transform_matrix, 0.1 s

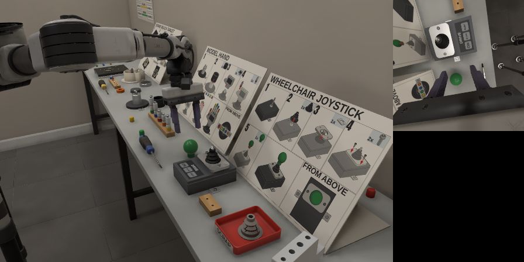R 641 -233 132, -4 -21 -98, -98 17 0, 54. Base. Camera 172 -988 541, 50 75 -43, 82 -57 -4
matrix: -0.169 -0.985 -0.036 0.641 -0.962 0.173 -0.211 -0.233 0.214 -0.002 -0.977 0.132; gripper: 0.054
base: 0.000 0.000 0.000

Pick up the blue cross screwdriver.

matrix: -0.160 -0.985 -0.069 0.628 -0.917 0.174 -0.358 -0.167 0.365 0.006 -0.931 0.132
